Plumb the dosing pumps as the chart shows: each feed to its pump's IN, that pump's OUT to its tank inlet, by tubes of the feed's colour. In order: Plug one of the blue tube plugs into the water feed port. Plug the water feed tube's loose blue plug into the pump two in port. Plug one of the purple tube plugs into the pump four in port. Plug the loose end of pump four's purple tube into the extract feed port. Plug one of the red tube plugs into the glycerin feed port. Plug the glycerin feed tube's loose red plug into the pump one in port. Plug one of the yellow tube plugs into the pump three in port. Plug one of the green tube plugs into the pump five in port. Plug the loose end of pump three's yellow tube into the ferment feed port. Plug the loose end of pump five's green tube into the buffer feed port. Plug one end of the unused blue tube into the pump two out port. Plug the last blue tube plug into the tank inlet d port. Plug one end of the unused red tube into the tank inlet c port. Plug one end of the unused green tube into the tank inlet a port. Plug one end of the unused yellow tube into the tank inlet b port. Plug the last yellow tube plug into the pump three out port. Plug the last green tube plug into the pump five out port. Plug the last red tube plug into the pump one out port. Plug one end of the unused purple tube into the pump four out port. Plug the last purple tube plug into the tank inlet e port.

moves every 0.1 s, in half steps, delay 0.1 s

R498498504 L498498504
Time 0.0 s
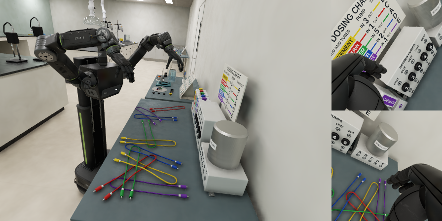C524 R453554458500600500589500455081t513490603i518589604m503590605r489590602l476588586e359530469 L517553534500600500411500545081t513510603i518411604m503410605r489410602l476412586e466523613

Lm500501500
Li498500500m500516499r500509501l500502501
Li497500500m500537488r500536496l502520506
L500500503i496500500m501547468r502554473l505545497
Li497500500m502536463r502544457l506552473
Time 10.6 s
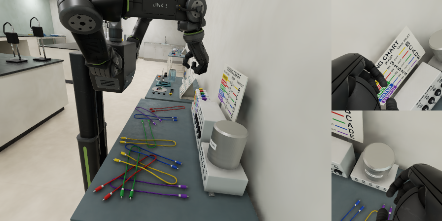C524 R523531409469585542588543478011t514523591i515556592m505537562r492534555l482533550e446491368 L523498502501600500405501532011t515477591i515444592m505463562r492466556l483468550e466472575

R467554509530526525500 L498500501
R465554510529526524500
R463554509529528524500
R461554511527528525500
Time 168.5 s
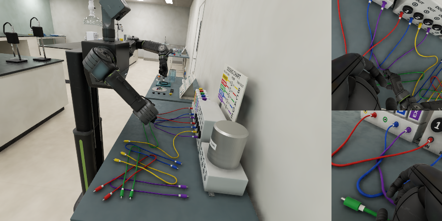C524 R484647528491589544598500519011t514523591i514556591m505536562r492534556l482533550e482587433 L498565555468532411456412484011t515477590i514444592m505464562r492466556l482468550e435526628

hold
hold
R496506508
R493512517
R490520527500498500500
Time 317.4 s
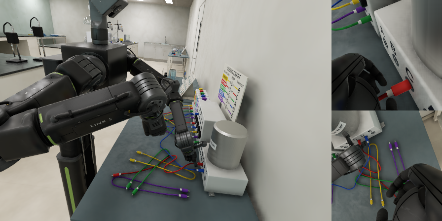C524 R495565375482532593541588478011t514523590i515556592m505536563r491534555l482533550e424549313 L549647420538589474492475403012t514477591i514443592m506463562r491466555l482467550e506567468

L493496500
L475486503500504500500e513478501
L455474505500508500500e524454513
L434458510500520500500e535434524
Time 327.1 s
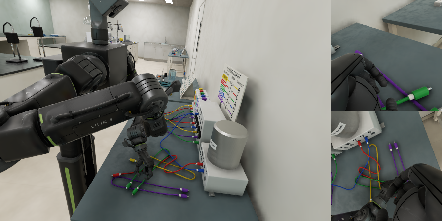C524 R496565374482532593541588478011t514523590i515556592m505536563r491534555l482533550e425548313 L485647391479589460411500546011t514477591i514444592m506463562r491466555l482467550e475605496

hold
hold
L491502487
L483508473500502500500e500502468
L475514459502504499500
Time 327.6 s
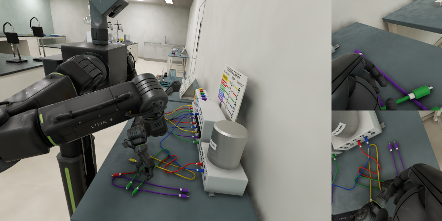C524 R496565374482532593541588478011t514523590i515556592m505536563r491534555l482533550e425548313 L485647391479589460411500546011t514477591i514444592m506463562r491466555l482467550e475605496

L474518453503504498500
L475522454503504498500
L479524461
L485528476502502499500
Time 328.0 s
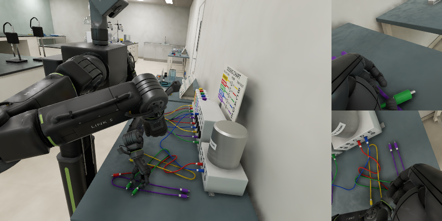C524 R496565374482532593541588478011t514523590i515556592m505536563r491534555l482533550e425549313 L481650383479590462412500548011t514477591i514444592m506463562r491466555l482467550e473606487

L490532490
L497528500
L499520506t500501500
L503508510
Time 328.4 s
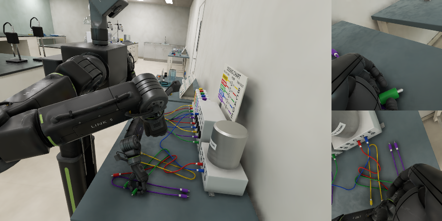C524 R496565374482532593541588478011t514523590i515556592m505536563r491534555l482533550e425548313 L480656380479590463412500548011t515477591i514444592m506463562r491466555l482467550e471607483

L506502515
L510500520
L510500520t499498500i500502500
L508502519t499497499i501503499
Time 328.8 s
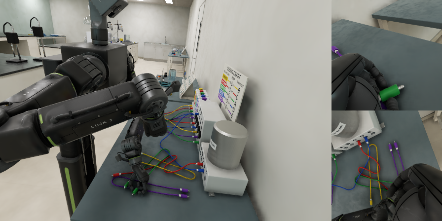C524 R496565374482532593541588478011t514523590i515556592m505536563r491534555l482533550e425548313 L480657382479590463412500548011t516478591i514444592m506463562r491466555l482467550e471607485

L506502515t499498500i500502500e510496510
Lt499497499i501503499
Lt499493497i501507497m500500498r500500498l500500498
Lt498500500i500501500m500500501r500501500l501500500
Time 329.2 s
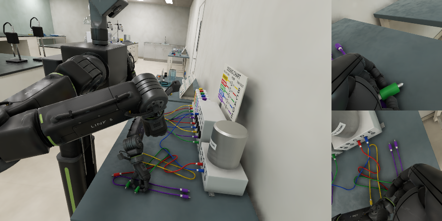C524 R496565374482532593541588478011t514523590i515556592m505536563r491534555l482533550e425548313 L482657384479590462412500548008t516476590i515447591m506463562r491466555l482467550e472606487

Lt498500501i499501501r500500501
Lt499499500i500501500m500500501r500500501l500500501
Lt499494498i501506498m500500498r500499498l500500499
Lt500489495i502510495l500500498
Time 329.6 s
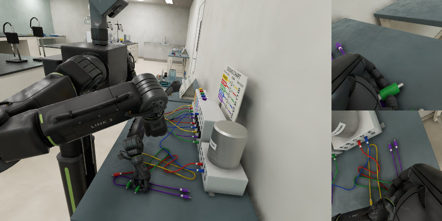C524 R496565374482532593541588478011t514523590i515556592m505536563r491534555l482533550e425548313 L482657384479590463412500548005t516474590i515449591m506463562r492466555l482467550e473606487

Lt500488495i502510495m500500497r500500498
Lm500500497r500500498l501500498
Li502509495r500500498l501500498
Li502510495m500500497r500500498
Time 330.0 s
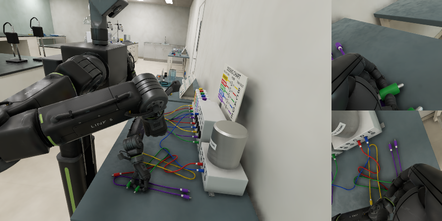C524 R496565374482532593541588478011t514523590i515556592m505536563r491534555l482533550e425548313 L482657384479590463412500548002t516472589i516451590m506463559r492466553l482467548e473606488

Lt500489495r500500498l500500498
L500494503m500500497r500500498l500500498
L500484503
L498470501m500500498r500499498l500499498
